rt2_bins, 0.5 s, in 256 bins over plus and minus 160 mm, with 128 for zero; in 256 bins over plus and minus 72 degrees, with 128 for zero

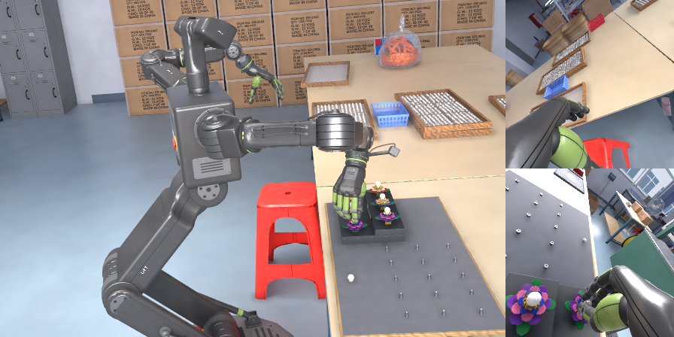R 383 -275 74, 0 0 -100, -65 -76 0, 0, tips 22 42 122, 22 62 126, 4 52 123, -12 53 122, -28 56 110. L 314 457 253, 0 0 -100, -100 0 0, 96, tips 15 12 123, 21 -106 124, 4 -106 125, -13 -107 122, -28 -104 102. Base. Camera -153 -1725 815, 17 92 -35, 97 -21 -9

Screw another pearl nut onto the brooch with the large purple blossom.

0 128 128 128 128 128 128 185 124 117 129 127 137 128 128 142 129 128 139 128 128 138 128 128 128 128 128 128 128 0 128 128 128 128 128 128 128 128 128 128 128 128 128 128 128 128 128 128
